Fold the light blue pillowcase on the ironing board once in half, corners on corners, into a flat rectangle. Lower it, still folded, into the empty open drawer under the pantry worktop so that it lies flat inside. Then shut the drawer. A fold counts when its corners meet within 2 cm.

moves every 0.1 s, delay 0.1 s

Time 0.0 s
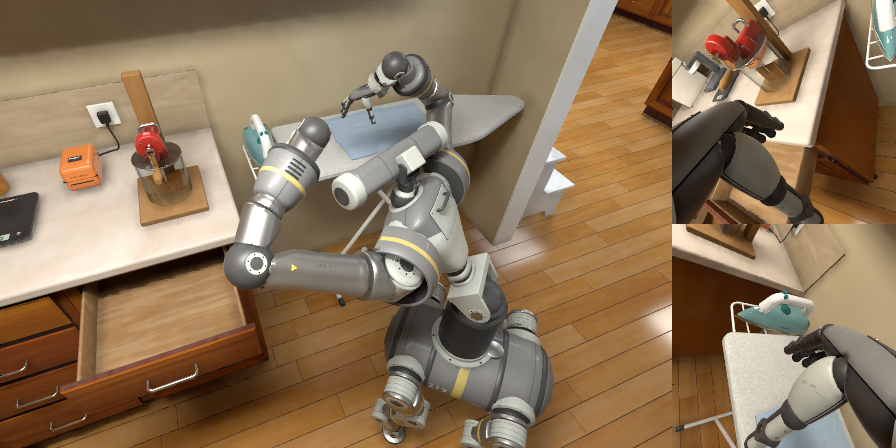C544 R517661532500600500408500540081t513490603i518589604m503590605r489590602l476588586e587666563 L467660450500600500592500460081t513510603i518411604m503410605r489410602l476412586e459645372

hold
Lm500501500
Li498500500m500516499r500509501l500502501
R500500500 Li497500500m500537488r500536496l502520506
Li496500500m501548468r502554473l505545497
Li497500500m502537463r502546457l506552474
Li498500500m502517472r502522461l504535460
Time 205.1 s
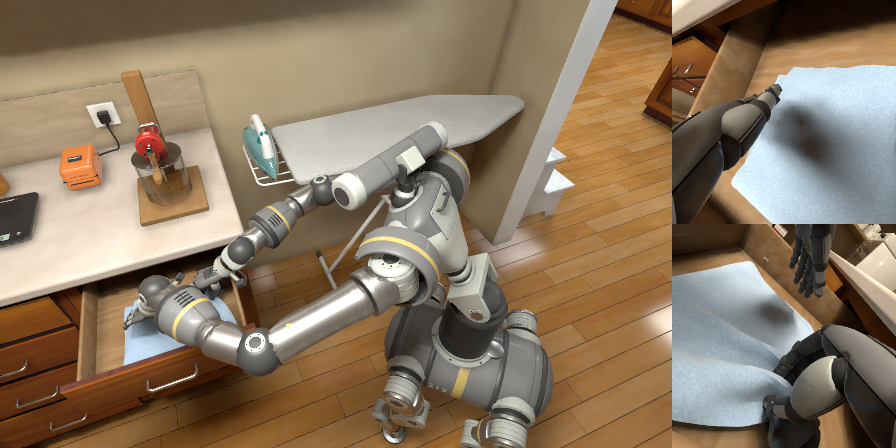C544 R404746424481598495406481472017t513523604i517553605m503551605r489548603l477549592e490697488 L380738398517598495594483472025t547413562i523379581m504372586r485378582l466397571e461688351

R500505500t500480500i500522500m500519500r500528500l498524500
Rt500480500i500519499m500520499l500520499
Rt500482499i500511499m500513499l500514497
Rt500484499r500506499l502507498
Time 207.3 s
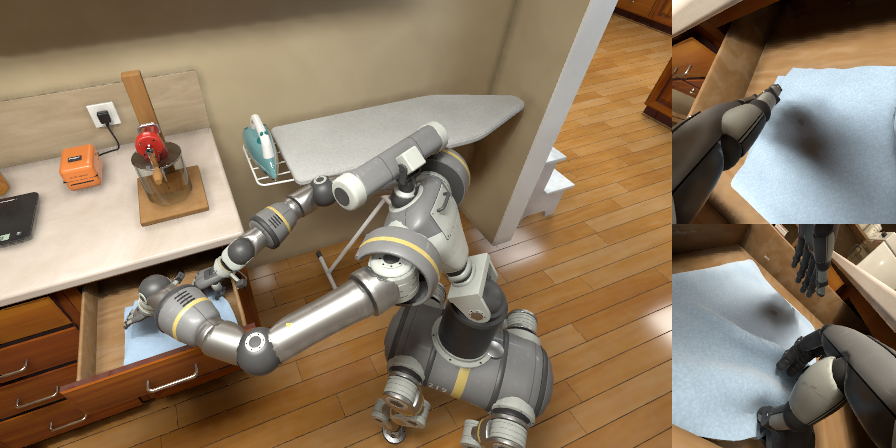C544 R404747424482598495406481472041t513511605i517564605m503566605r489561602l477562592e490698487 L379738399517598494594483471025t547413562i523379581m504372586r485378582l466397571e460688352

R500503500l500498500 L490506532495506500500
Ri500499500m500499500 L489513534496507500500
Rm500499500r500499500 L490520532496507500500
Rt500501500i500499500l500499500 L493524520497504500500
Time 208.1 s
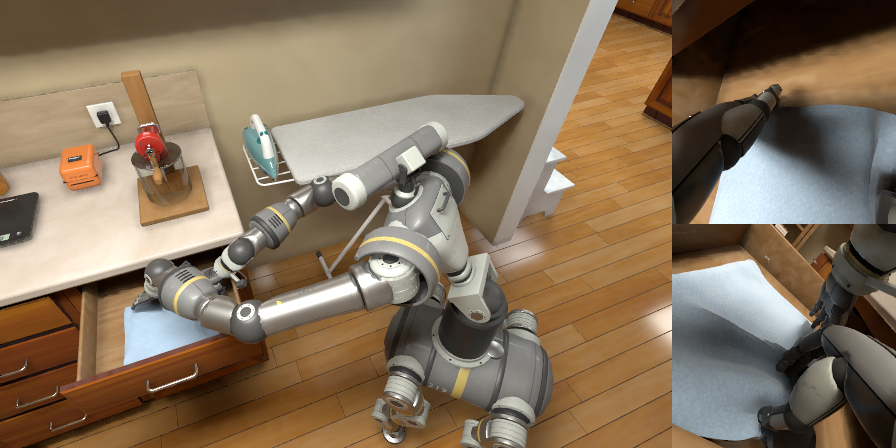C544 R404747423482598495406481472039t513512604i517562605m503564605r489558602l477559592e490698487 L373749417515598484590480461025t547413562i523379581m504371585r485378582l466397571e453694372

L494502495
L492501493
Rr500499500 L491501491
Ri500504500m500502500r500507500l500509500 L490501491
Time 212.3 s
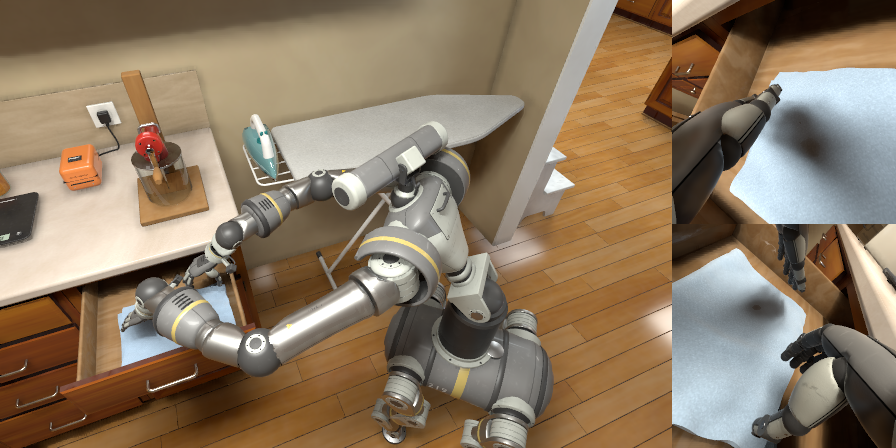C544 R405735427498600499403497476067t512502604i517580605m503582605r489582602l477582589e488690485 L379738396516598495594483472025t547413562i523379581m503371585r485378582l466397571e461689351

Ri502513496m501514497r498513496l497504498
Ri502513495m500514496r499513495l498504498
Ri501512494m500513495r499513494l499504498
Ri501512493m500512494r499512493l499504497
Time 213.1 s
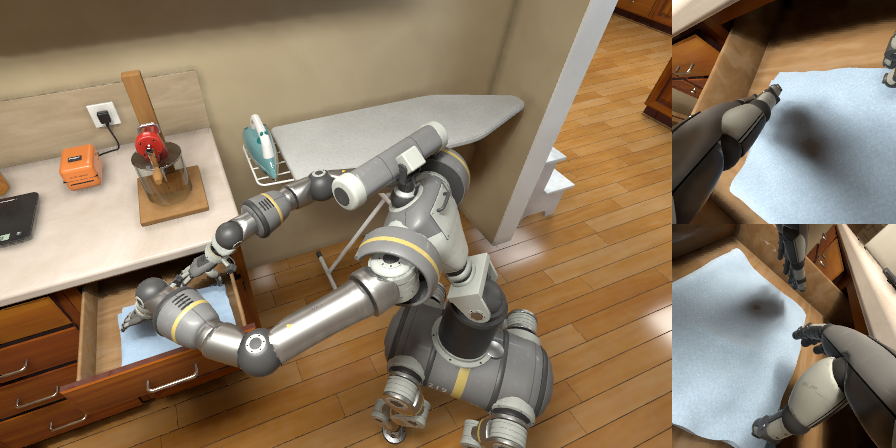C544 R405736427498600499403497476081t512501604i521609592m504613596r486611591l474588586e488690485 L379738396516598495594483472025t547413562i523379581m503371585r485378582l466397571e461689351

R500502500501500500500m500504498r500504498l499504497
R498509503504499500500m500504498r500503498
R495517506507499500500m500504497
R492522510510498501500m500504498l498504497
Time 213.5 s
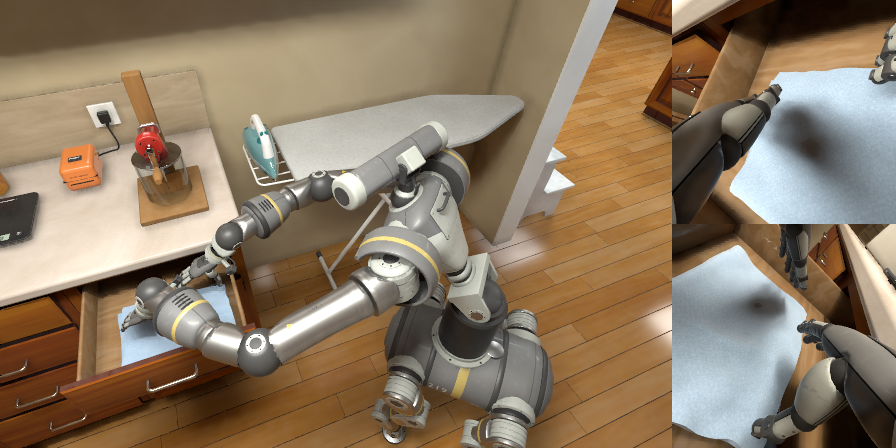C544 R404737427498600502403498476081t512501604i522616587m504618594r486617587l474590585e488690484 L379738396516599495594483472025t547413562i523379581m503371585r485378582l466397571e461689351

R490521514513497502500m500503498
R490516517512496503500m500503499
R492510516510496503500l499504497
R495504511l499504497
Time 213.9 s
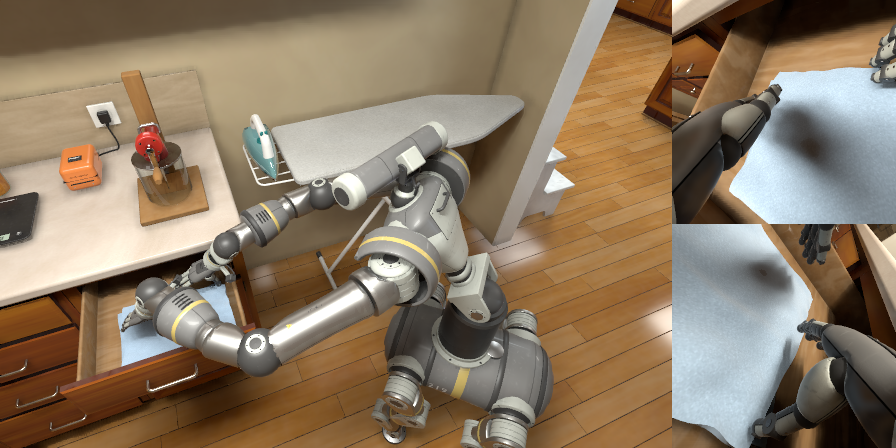C544 R400746434495598518404500471081t512501604i522616587m504623592r486617587l472592583e489693478 L379738396516598495594483472025t547413562i523379581m503371585r485378582l466397571e461689351

R498501503l499504497e499496499
Rl499504497
R500500500501500500500m500500499l499503497
Rl499503497
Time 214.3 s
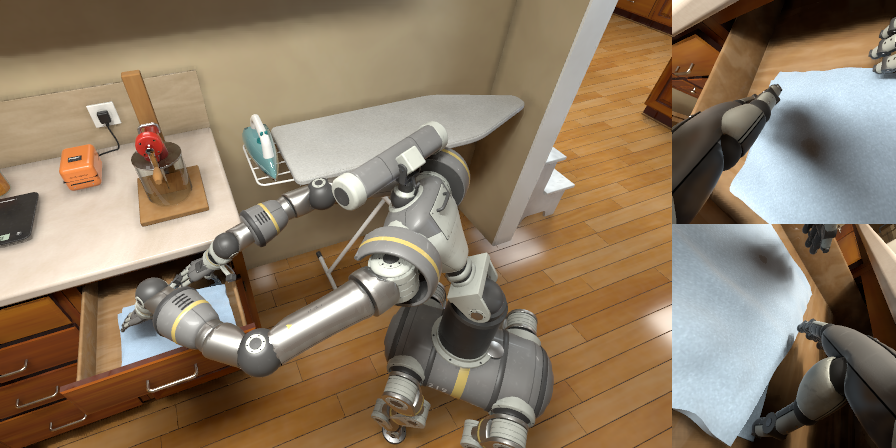C544 R399747437493597523405500470081t512501604i522616587m504624591r486617587l471596580e489692477 L379738396516598495594483472025t547413562i523379581m503371585r485378582l466397571e461689351

R500501500500500500500l499503497 L499500501
R500502501 L494500507499501500500
R500504502l499503497 L489501515498503500500
R500506501m500500501l499503496 L483504522497505500500
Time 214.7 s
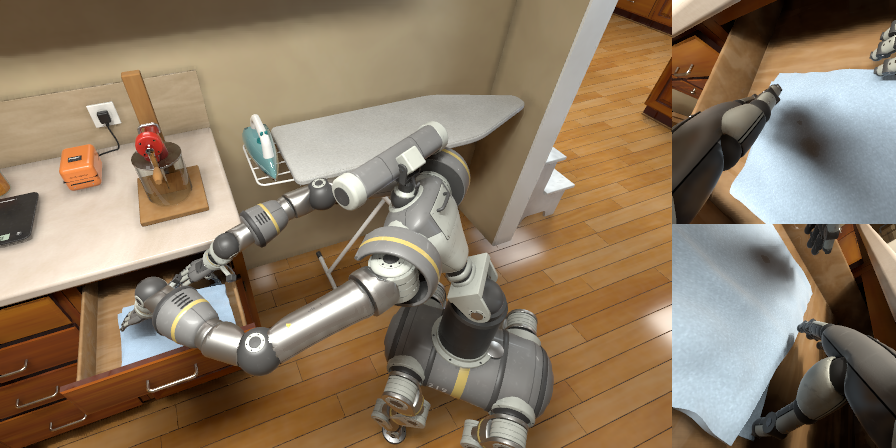C544 R399747437493597524405500470081t512501604i522616587m504624590r486617587l471598578e489692477 L378738397516598494594483471025t547413562i523379581m503371585r485378582l466397571e460689352

R500506500 L480507526496506501500
R500505500l499503496 L479514527496507501500e484502542
R500504500m500499500 L481521525496506501500
R500504500 L488523515497503501500
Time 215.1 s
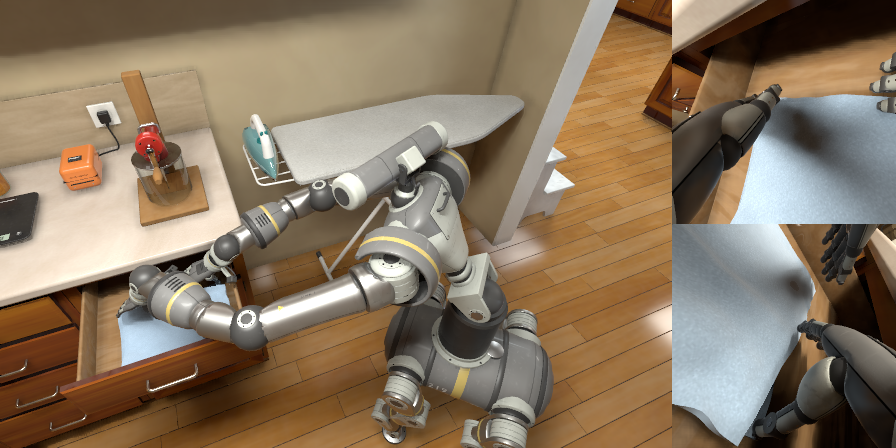C544 R399749437493597524405500470081t512501604i522616587m504624591r486617587l470599577e489694477 L369741407515598488591481464025t547413562i523379581m503371585r485378582l466397571e453690368

Rl499503496 L496523504
L497513498
L497504499
Rl499503497 L496502497
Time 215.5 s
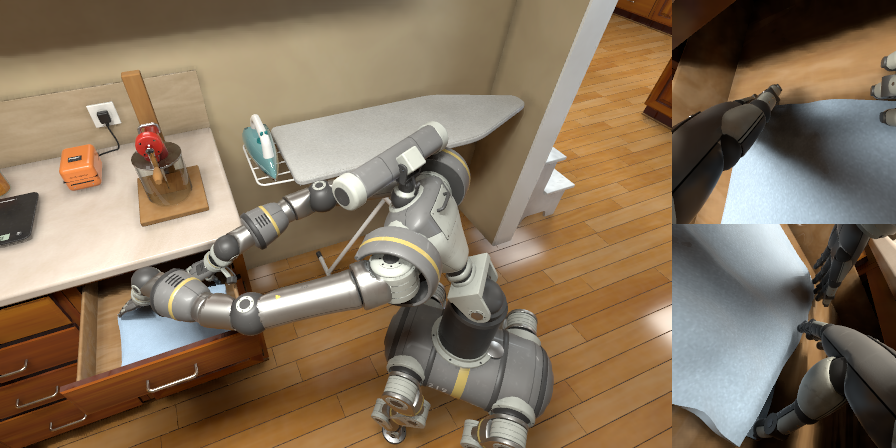C544 R399749437493597524405501470081t511501604i522616587m504623591r486617587l470600576e489694477 L366750411514598485590481462026t547413562i523379581m503370585r485378582l466397571e451693377

L495501495m500501501
L494501494
Rl500500499 L493501495m499502502
L494501496
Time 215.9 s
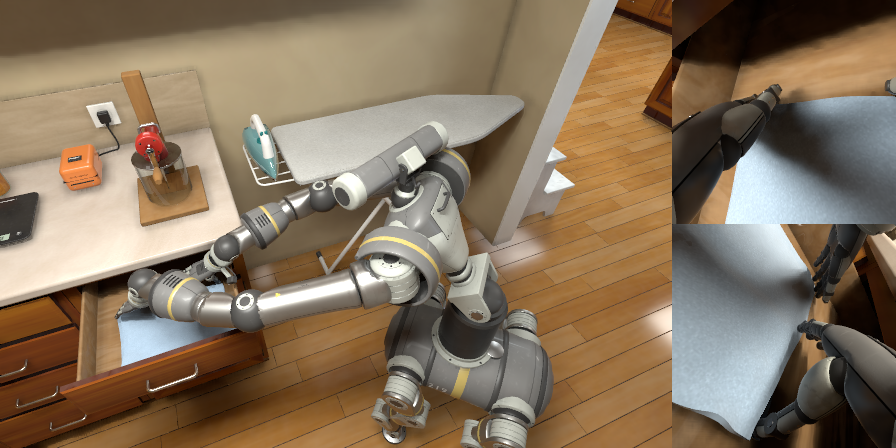C544 R399749437493597524405501470081t511502604i522616587m504623591r486617587l469603573e489694476 L364750409514598485590481461026t547413562i523379581m505370585r485378582l466397571e451694379

Rt502500500 L496501497
Rl499502498 L497501497
L498500499m498502502
L500493500
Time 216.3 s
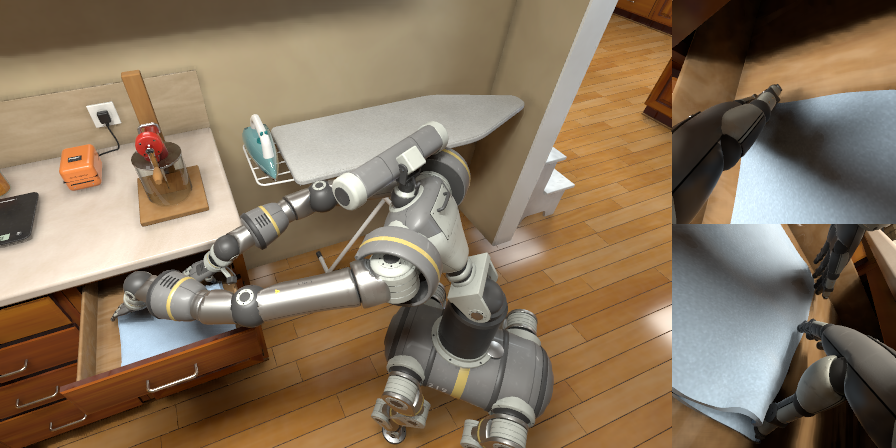C544 R399749437493597524405501470081t511502604i522616587m504623591r486617587l470601575e489694476 L362750408514598485590481461025t547413562i523379581m505371585r485378582l466397571e451693382

Rl500500499 L501485499
Rl500499501 L504480496
Rl501499502 L509480492502498500500m501499499
L515484485503496499500
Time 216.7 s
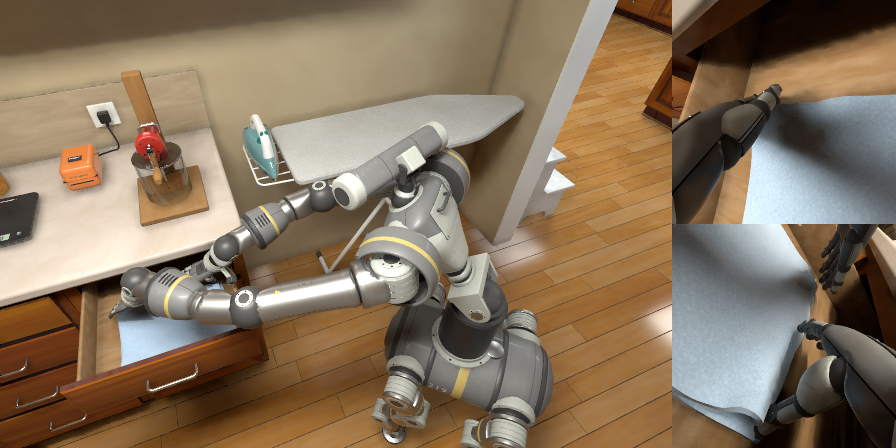C544 R399749437493597524405501470081t511502604i522616587m504623591r486617587l469602573e489694476 L363744407514598485590481462024t547413562i523379581m503373587r485378582l466397571e451691378

L520488480503495499500
Rl500501499 L522492479504494499500e515494457
L522495479504494499500
L518498482503495499500
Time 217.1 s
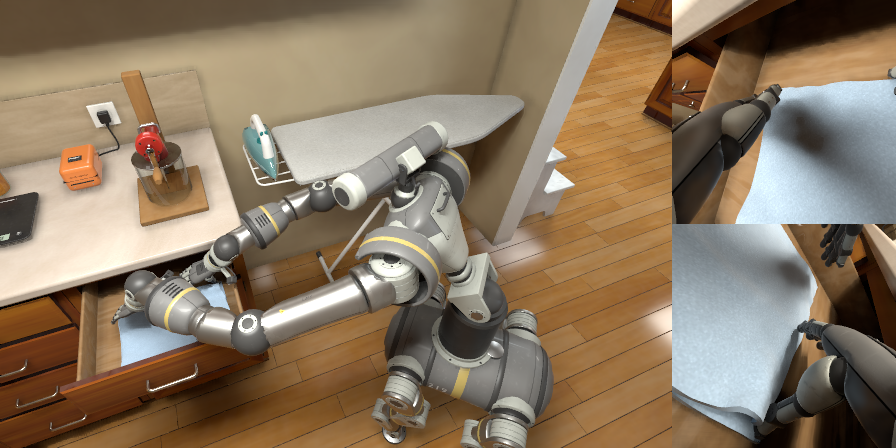C544 R399749437493597524405501470081t511502604i522616587m504623591r486617587l470601575e489694477 L371738399515598491593482468025t547413562i523379581m504372586r485378582l466397571e456689360

L514500486503496499500
L507501492
L502500498
Rl500499500 L500500501
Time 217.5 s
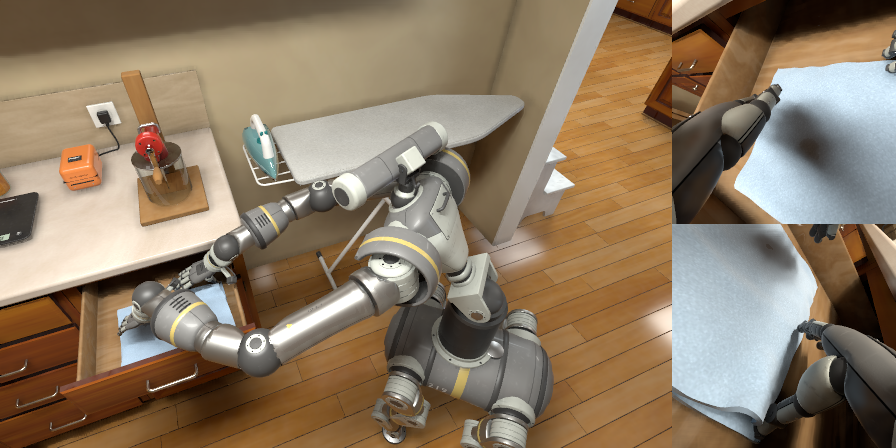C544 R399749437493597524405501470081t511502604i522616587m504623591r486617587l469603573e489694477 L378738393517599495595483472025t547413562i523379581m504372586r485378582l466397571e461688350

hold
R500503501l500499501
R500500501
R500497501
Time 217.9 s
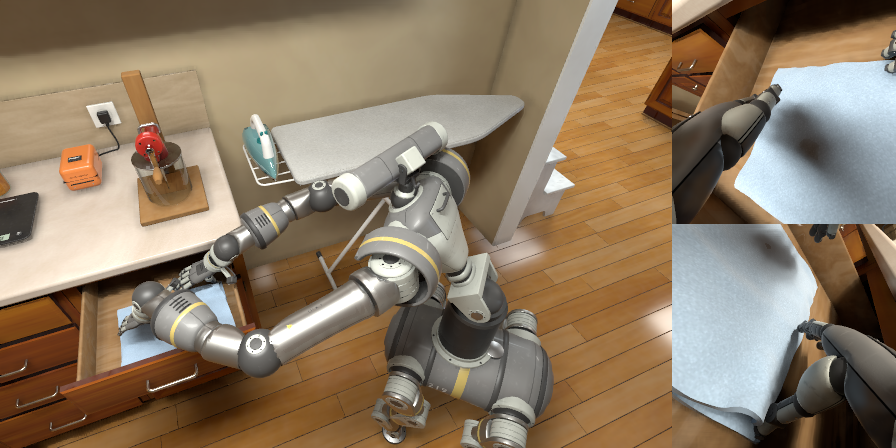C544 R399749437493597524405501470081t511502604i522616587m504623591r486617587l469602573e489694477 L378738393517598495595483472025t547413562i523379581m504372586r485378582l466397571e461688350

R502495501501497501500
R504493501502494502500
R507494501502492503500
R508494499502492502500
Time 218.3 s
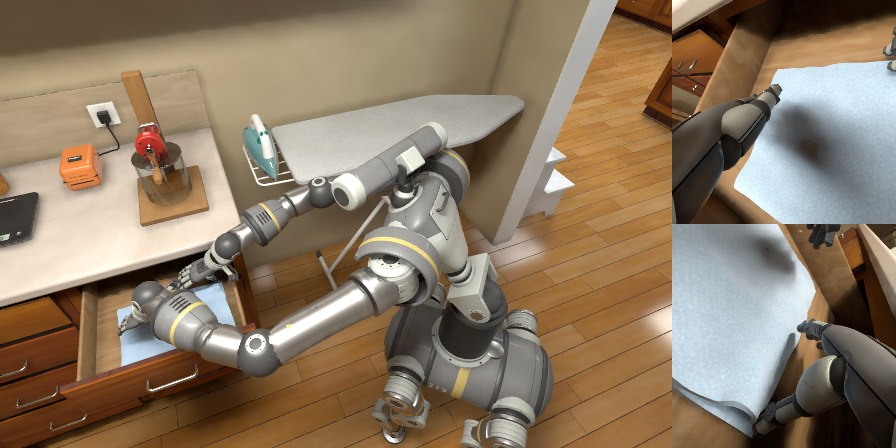C544 R400747437491596525406500466081t512502604i522616587m504623591r486617587l469602574e488693481 L378738393517598495595483472025t547413562i523379581m504372586r485378582l466397571e461688350

R507492497501496501500
R507490495498500501500
R507488492496502500500
R506486491494503499500 L500501500
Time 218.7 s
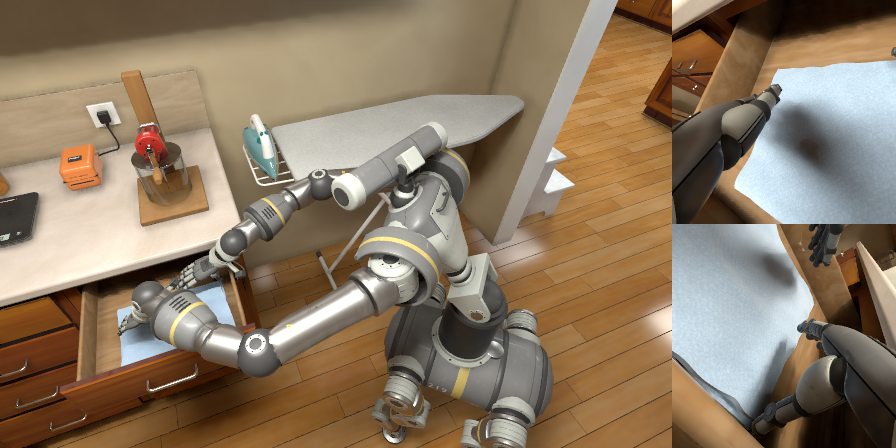C544 R403743436486596524408497460081t513502604i522616587m504623591r486617587l469601574e488690488 L378738393517598495595483472025t547413562i523379581m504372586r485378582l466397571e461688350

R505484486491505497500
R503484485489508496500
R500487485488509494500
R498492487488509494500
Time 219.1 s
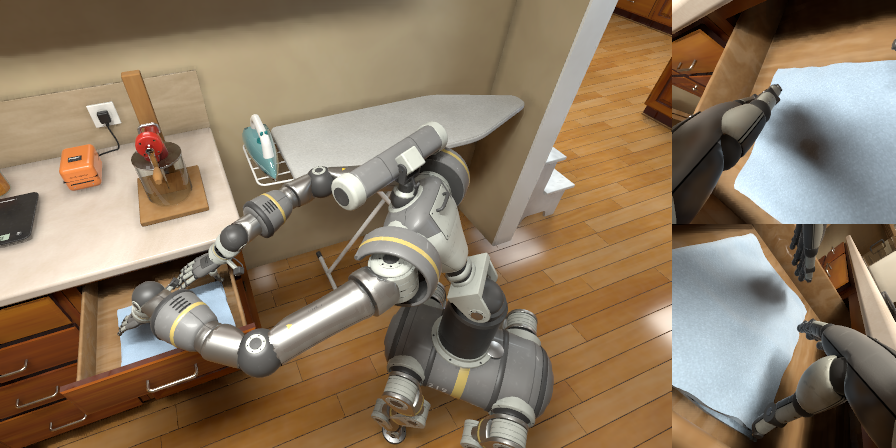C544 R405736430491599513406496467081t513502604i522616587m504623591r486617587l469601574e488689487 L378738393517598495594483472025t547413562i523379581m504372586r485378582l466397571e461688350

R498497492492506496500
hold
R500500500
R501500500500500500500
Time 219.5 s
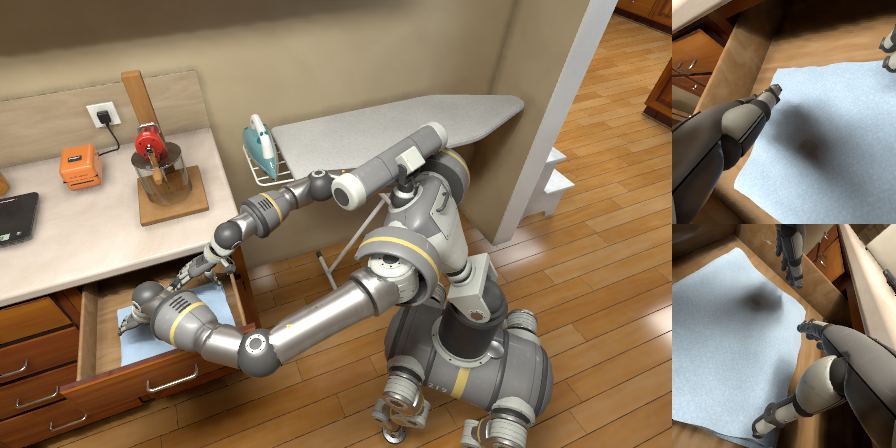C544 R405734426498600502403499476081t513502604i522616587m504623591r486617587l469601574e488689483 L378738393517598495594483472025t547413562i523379581m504372586r485378582l466397571e461688350

hold
R500499500 L501499500
R500490500 L509494500
R501478500 L518487500
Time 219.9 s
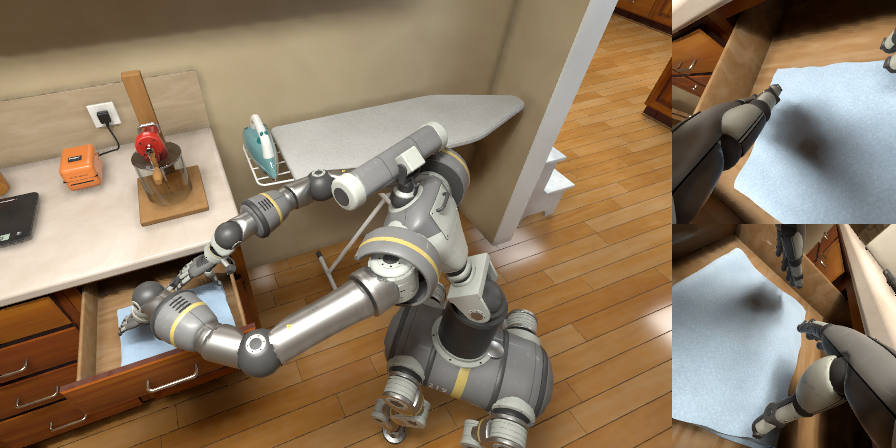C544 R405734426498600502403499476081t513502604i522616587m504623591r486617587l469601574e488689483 L378738393517598495594483472025t547413562i523379581m504372586r485378582l466397571e461688350

R505467500 L526481499500500501500
R510460500e500475511 L531478500
R518459505499500502500e501469524 L533477500
R527461510498500503500e505473537 L534476500501500501500
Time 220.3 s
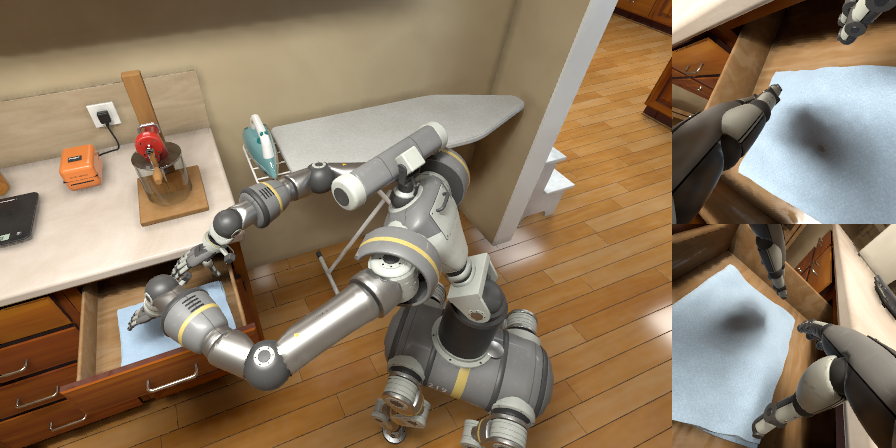C544 R407720426498600502403498476081t513502604i522616587m504623591r486617587l469601574e488681486 L388730393516599495595484472025t547413562i523379581m504372586r485378582l466397571e467685341

R536465517497500504500e509477547 L534476500
R542469521497500505500e513478552 L534476500500500500500
R547473525497501506500e518482553 L534476500500500500500
R551475526497501506500 L532477500
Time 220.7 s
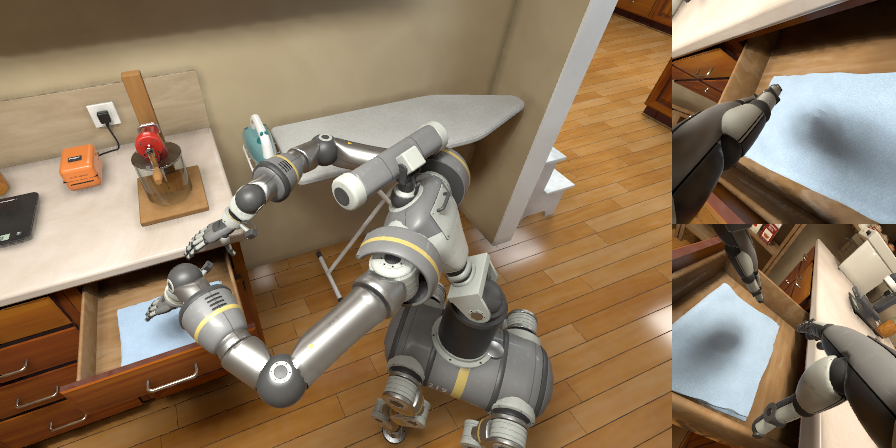C544 R422705433491600498403490477081t513502604i522616587m504623591r486617587l469601574e492670506 L404719393514599496595485472025t547413562i523379581m504372586r485378582l466397571e475682332

R552477527498501506500 L527480500500500500500
R551482528499501506500 L521486500
R546488526499501505500e525491536 L511493500
R541492522499501504500 L503498500
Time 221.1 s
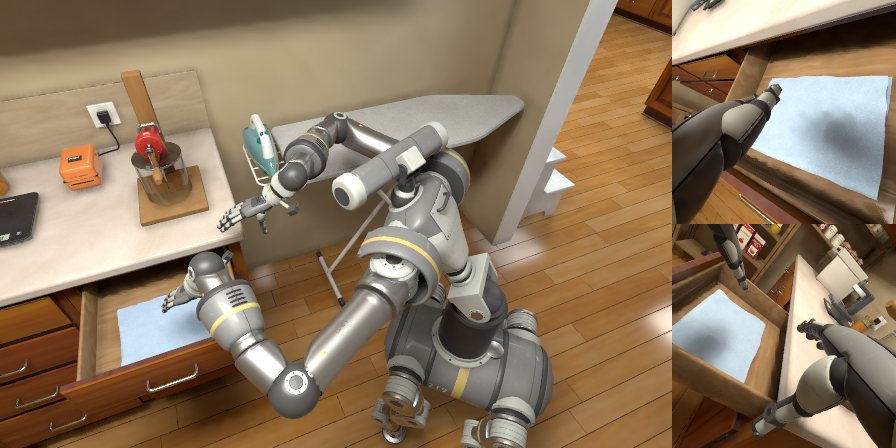C544 R444694444480598495404479479081t513502604i522616587m504623591r486617587l469601574e502666527 L416711393513599496595486472025t547413562i523379581m504372586r485378582l466397571e481679327

R532495517500501503500
R522498513500501502500
R511499507
R504500502
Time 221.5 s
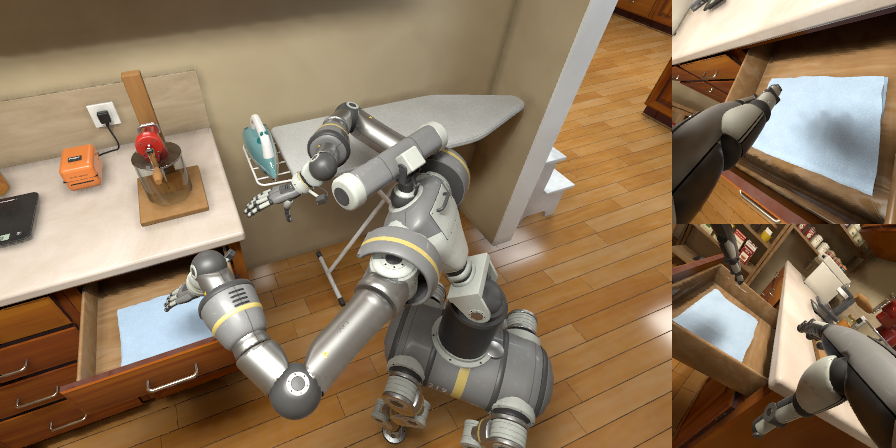C544 R459692453474596495405474481081t513502604i522616587m504623591r486617587l469601574e510664537 L417710393514599496595486472025t547413562i523379581m504372586r485378582l466397571e481679327

hold
hold
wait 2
L500499500
L501499500
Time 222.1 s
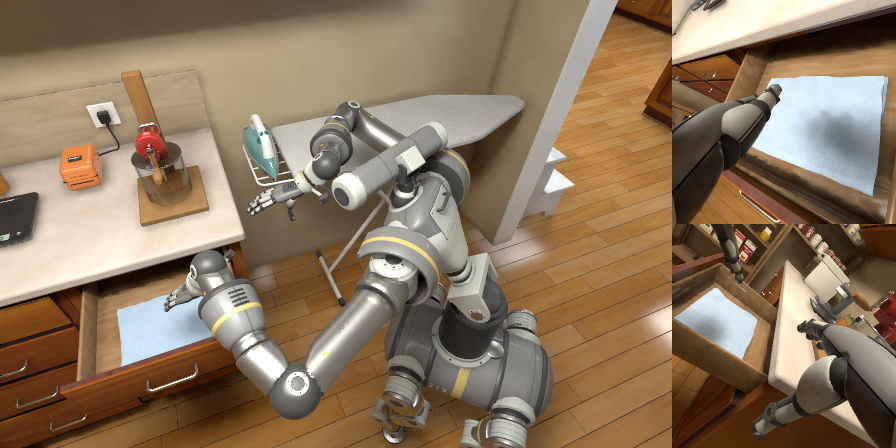C544 R460692453475597495405474481081t513502604i522616587m504623591r486617587l469601574e511664538 L417710393514599496595486472025t547413562i523379581m504372586r485378582l466397571e481679327

hold
hold
hold
L508500493501503501500
L517501486502507503500
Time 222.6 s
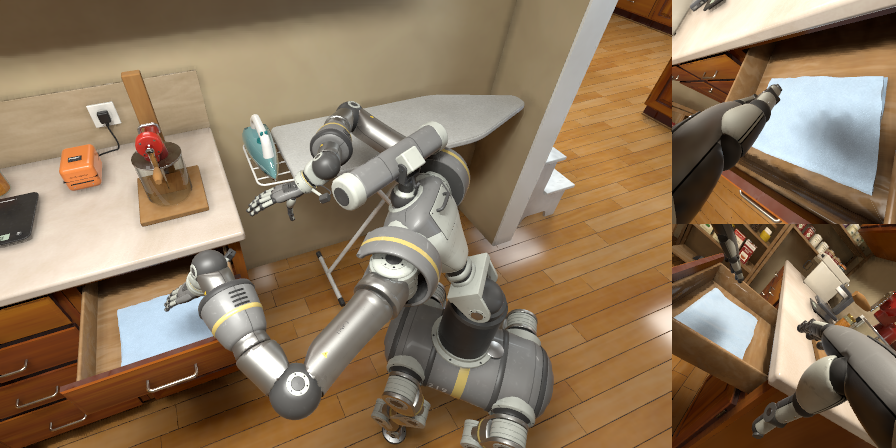C544 R460692453475597495405474481081t513502604i522616587m504623591r486617587l469601574e511664538 L417710393514599496595486472025t547413562i523379581m504372586r485378582l466397571e481679327

L524501479502511504500
R500500500 L529503474502513504500
L534506468502515505500
L538509462503516505500e568496476
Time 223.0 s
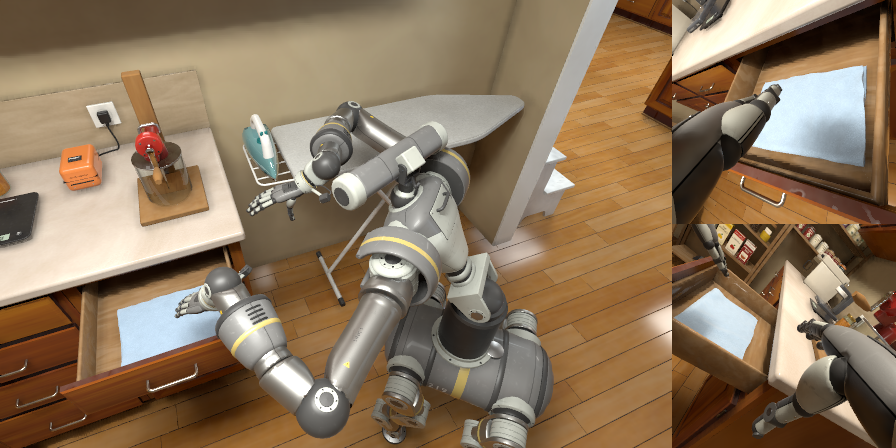C544 R460692453475597495405474481081t513502604i522616587m504623591r486617587l469601574e511664538 L426711384508600497590492458025t547413562i523379581m504372586r485378582l466397571e496677318

L538514459503514504500e568499483
L534519459502511503500e563499490
L528525460501507502500e553499496
L521530463e541501499
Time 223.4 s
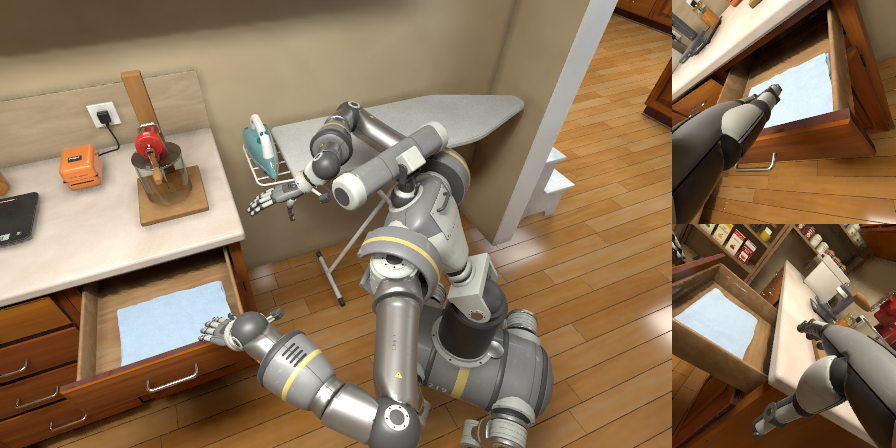C544 R460692453475597495405474481081t513502604i522616587m504623591r486617587l469601574e511664538 L443717367500600500580500440025t547413562i523379581m504372586r485378582l466397571e525676310

L512536473500501500500e522502500
L505539487e506502500
L498534503e491501500
L493525515e481501500
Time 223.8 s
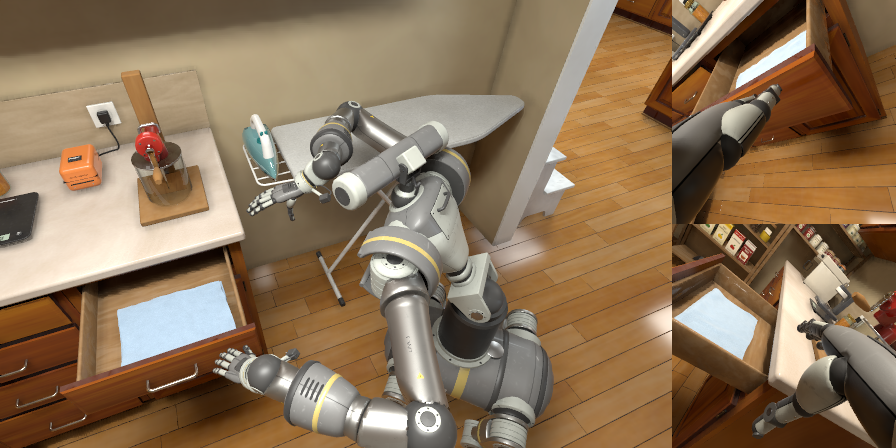C544 R460692453475597495405474481081t513502604i522616587m504623591r486617587l469601574e511664538 L449732355499600501578501437025t547413562i523379581m504372586r485378582l466397571e537677310

L491514522e478501500
L491505525
L489501529
L487501536i502501501
